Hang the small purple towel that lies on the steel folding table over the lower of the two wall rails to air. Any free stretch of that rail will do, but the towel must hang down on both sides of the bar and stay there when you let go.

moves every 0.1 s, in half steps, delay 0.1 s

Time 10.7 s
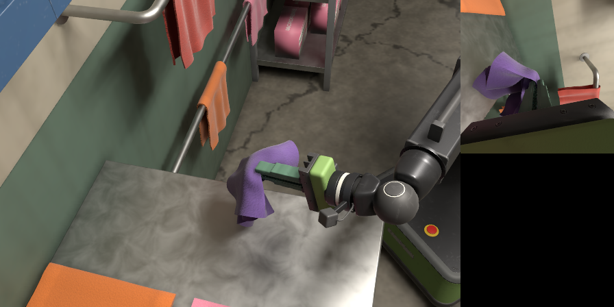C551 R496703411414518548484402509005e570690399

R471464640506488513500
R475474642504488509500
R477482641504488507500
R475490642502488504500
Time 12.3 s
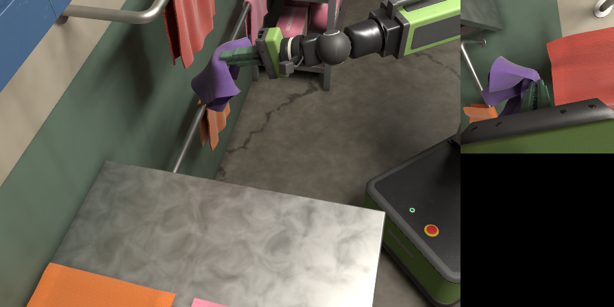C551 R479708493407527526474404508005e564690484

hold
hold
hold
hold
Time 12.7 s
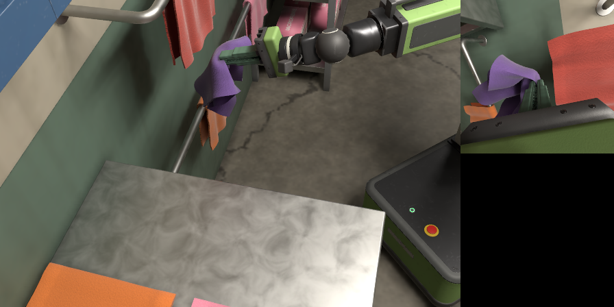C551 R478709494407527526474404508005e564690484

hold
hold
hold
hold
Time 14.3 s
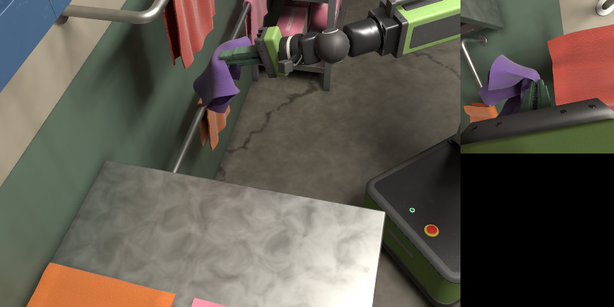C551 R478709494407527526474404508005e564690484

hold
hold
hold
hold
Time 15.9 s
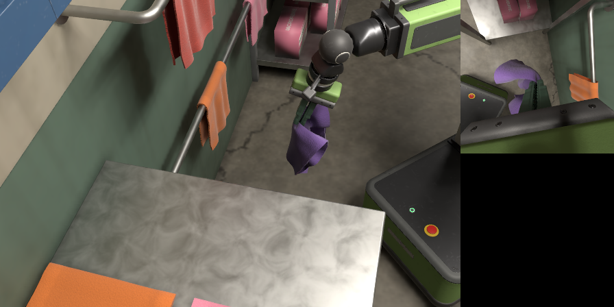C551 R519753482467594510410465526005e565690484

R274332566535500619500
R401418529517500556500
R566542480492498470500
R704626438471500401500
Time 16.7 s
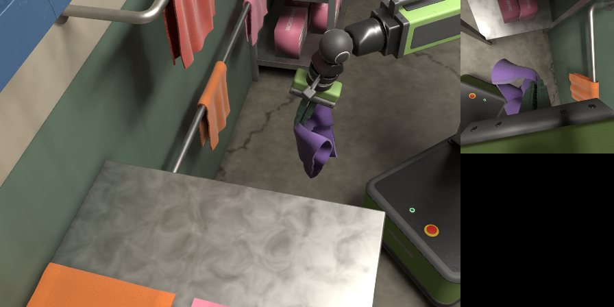C551 R520754482469594509409467526005e565690484

R293366561531500603500
R318336551532498605500
R356324538529498598500
R397338527523498582500
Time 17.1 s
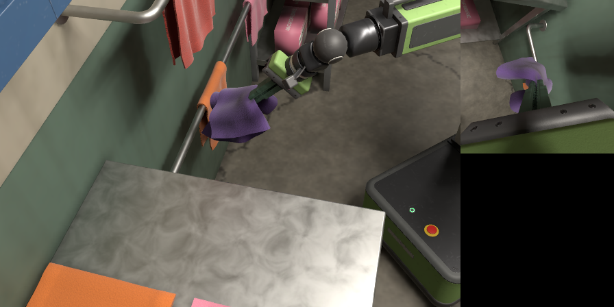C551 R489732491425562522440422517004e563690484

R428356518521498568500
R453382510515498553500
R470410508511500539500
R484442504508500525500
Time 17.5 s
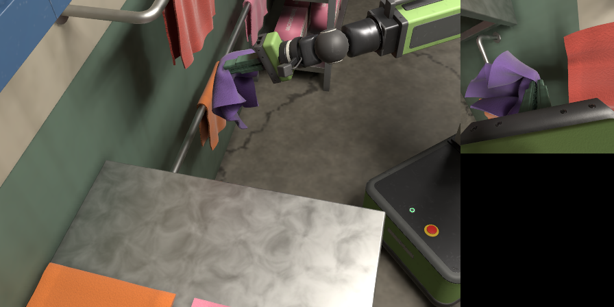C551 R479713493409533526468406509004e564690484

R492468502504500513500
hold
hold
hold
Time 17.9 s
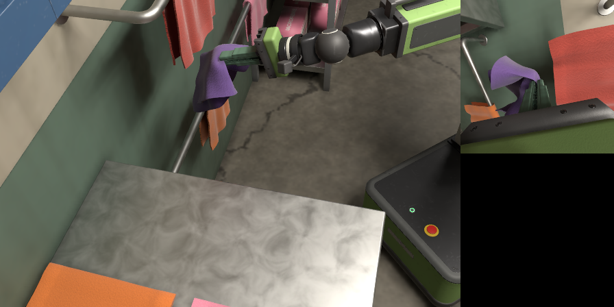C551 R478709494408528527473404507004e564690484

hold
hold
hold
hold
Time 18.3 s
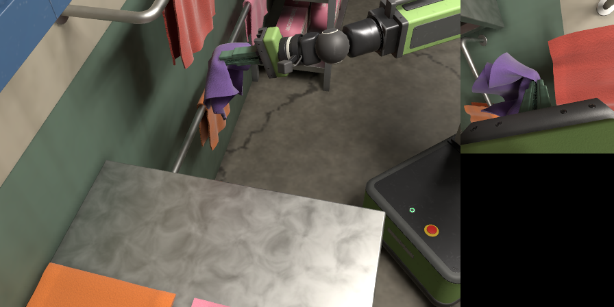C551 R478709494408528527473404507004e564690484

hold
hold
hold
hold
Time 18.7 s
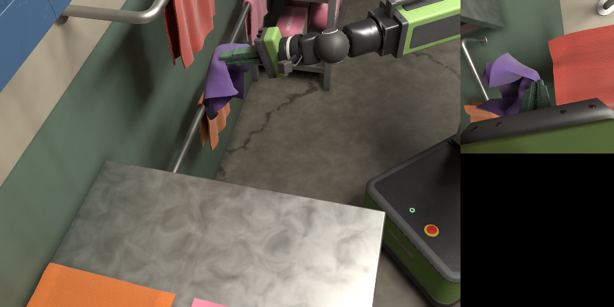C551 R478709494408528527473404507004e564690484

hold
hold
hold
hold
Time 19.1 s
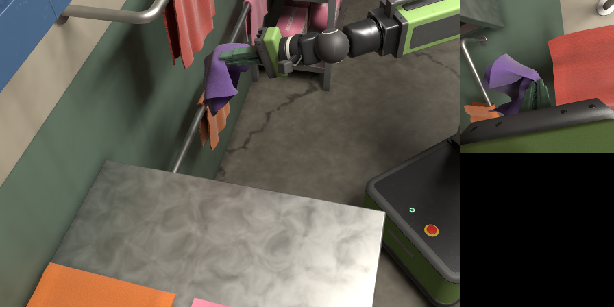C551 R478709494408528527473404507004e564690484

hold
hold
hold
hold
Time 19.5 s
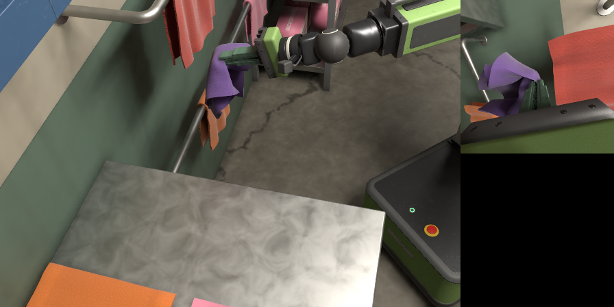C551 R478709494408528527473404507004e564690484

hold
hold
hold
hold
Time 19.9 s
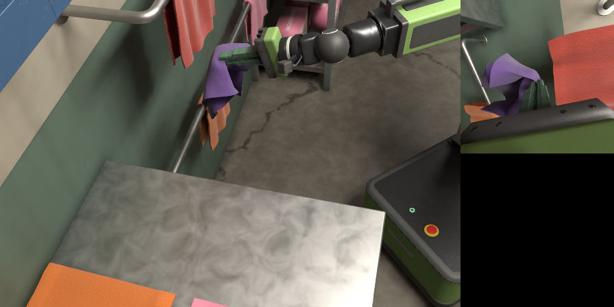C551 R478709494408528527473404507004e564690484

hold
hold
hold
hold
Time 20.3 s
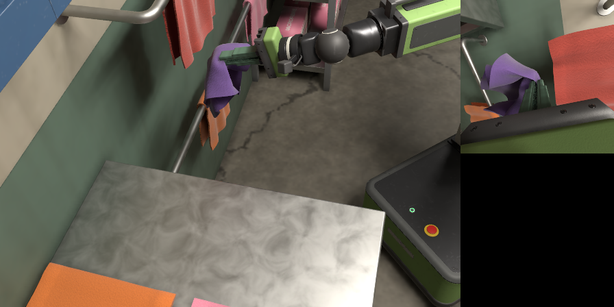C551 R478709494408528527473404507004e564690484

hold
hold
hold
hold
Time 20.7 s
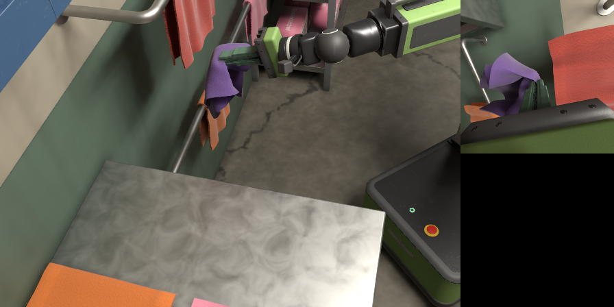C551 R478709494408528527473404507004e564690484

hold
hold
hold
hold
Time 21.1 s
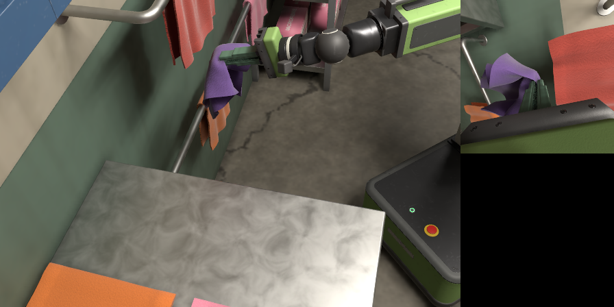C551 R478709494408528527473404507004e564690484

hold
hold
hold
hold
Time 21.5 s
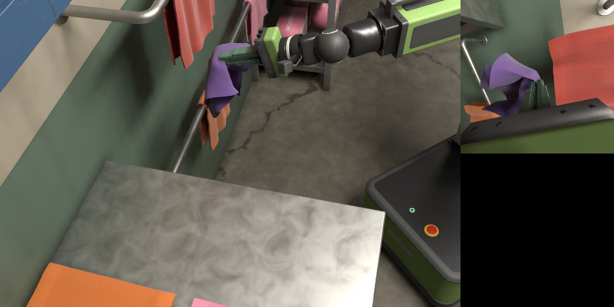C551 R478709494408528527473404507004e564690484

hold
hold
hold
hold
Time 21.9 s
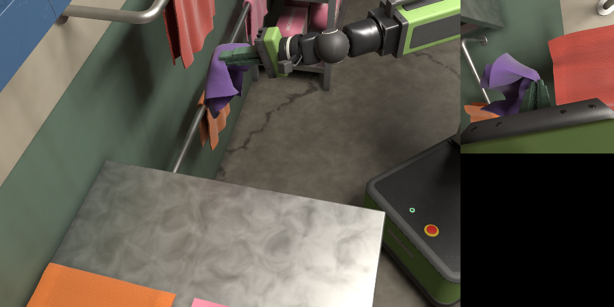C551 R478709494408528527473404507004e564690484

hold
hold
hold
hold
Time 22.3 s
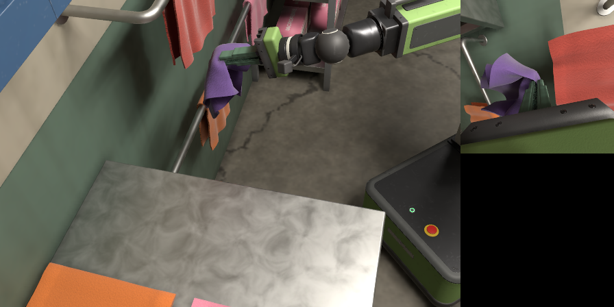C551 R478709494408528527473404507004e564690484

hold
hold
hold
hold
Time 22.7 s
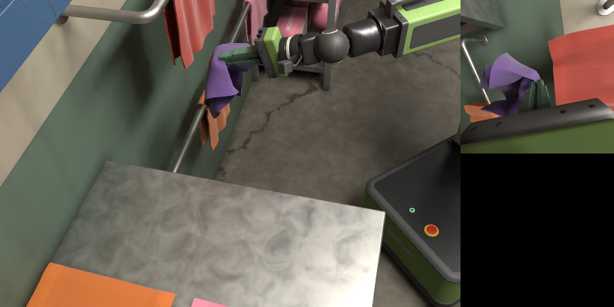C551 R478709494408528527473404507004e564690484

hold
hold
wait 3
R493486477501500506500
R487474451504500512500
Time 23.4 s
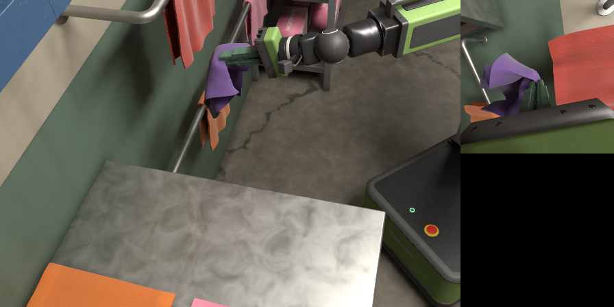C551 R478709493407527527474404508004e564690483

R479460417506500517500
R474450394506500521500
R470450381506500521500
R471454376505500520500
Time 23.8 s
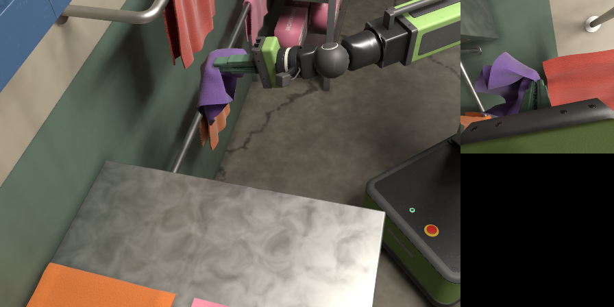C551 R474702478405517528483402505004e560690470

R471458371504500518500
R473468370504500513500
R469478366503498510500
R467488367
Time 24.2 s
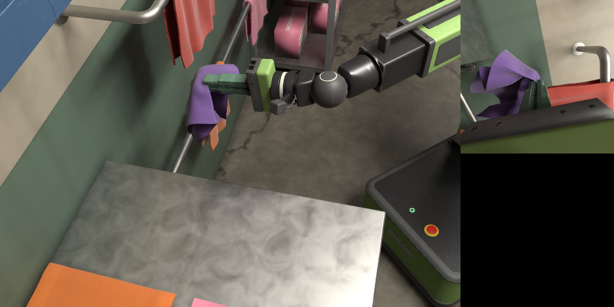C551 R470697456405509528491400502004e555690450

R465490368500498504500
R467492371502500504500
R472492369502500504500
R481494369
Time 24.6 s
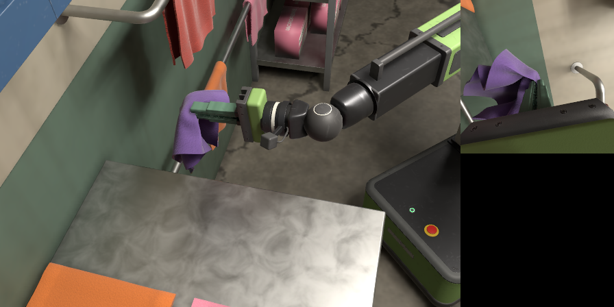C551 R465696434404508528493400502004e549690431

R503506367499498498500
R523520372496498493500
R537542381494498483500
R546568399493500472500
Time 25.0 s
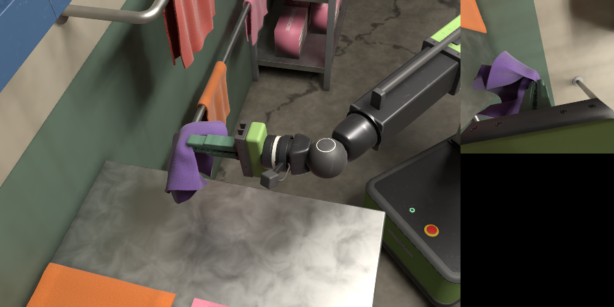C551 R467698413405511528489401503004e549690411

R549590420490500462500
R556606438487500455500
R564608462486500453500
R571610476485500452500
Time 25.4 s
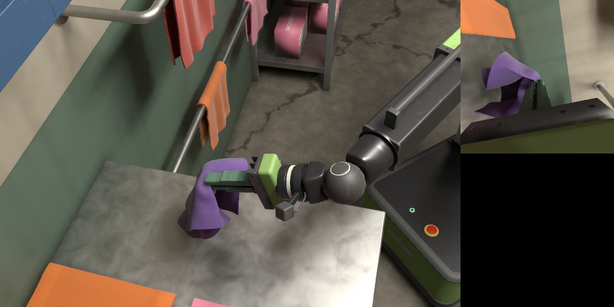C551 R476713401410534526468406509004e554690402

R576608482485500452500
R580604480485500452500
R582598477485500452500
R585594478487500451500
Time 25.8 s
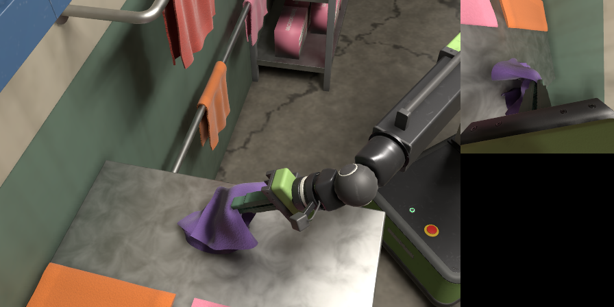C551 R489729398422558523444419517004e558690402

R589588476487500451500
R592584474487500451500
R594576469485500452500
R598570469485500452500
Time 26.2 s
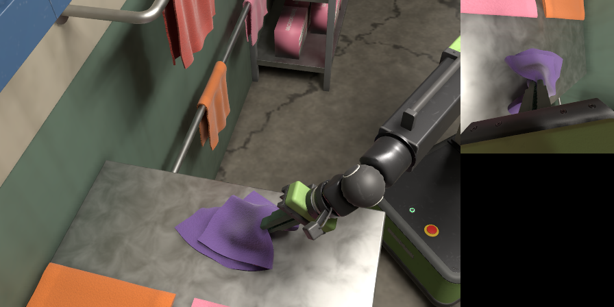C551 R504743394441579517425438522004e560690401

R606564465484500450500
R608554466485500452500
R603544469487500455500
R586532475490500462531
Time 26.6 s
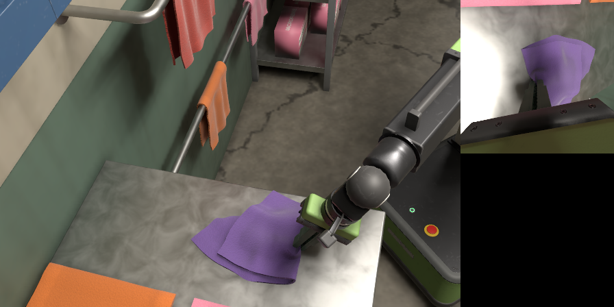C551 R521752389463592510411462526004e562690401

R556520483
R527510491
hold
R502500499499500498503
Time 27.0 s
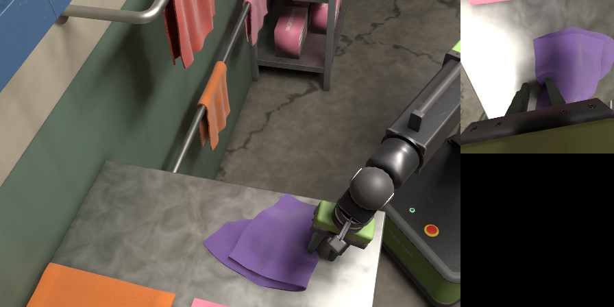C551 R528755387473596508408472527035e563690401

R500496500501500506500
R498488501503500514505
R500478500508500525500
R500470500510500533503
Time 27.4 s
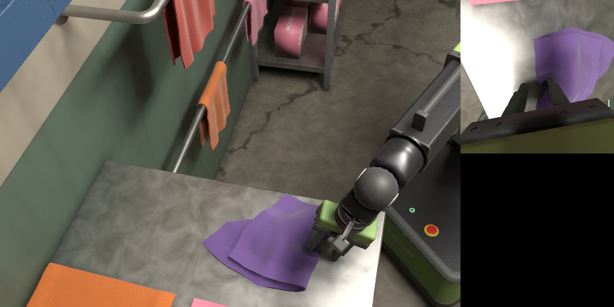C551 R528754387469595509409467527043e564690400

R500462500512500537500
R500456500513500538503
R500450500513500538500
R500446500513500538500
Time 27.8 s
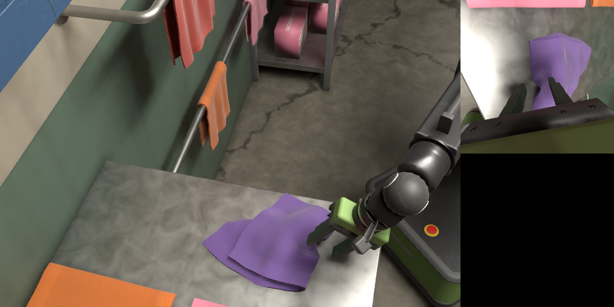C551 R528747387448584515419446523049e578690397

R500450500511500535500
R500456500508500530500
R500470500
R500484500503500510500
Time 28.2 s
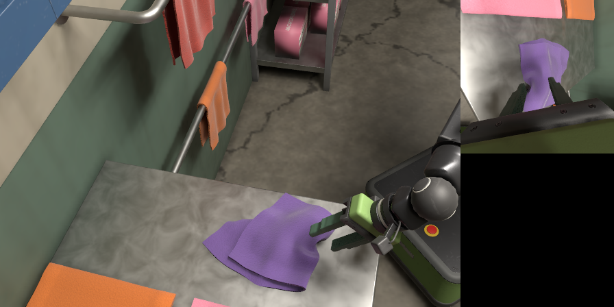C551 R528739387434573519430432521049e586690395

hold
hold
hold
hold
R500490500e500490500
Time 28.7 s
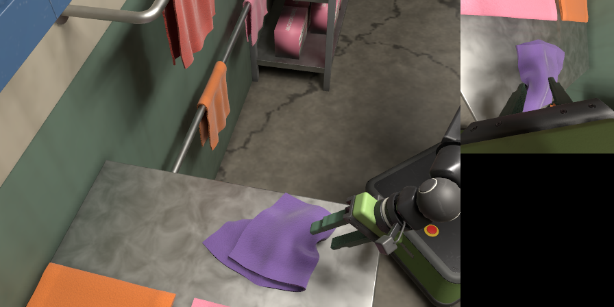C551 R528738387433572520431430520049e586690395

R500474500e500476500
R500460500e500462500
R500458500e500458500
R500470500e500470500
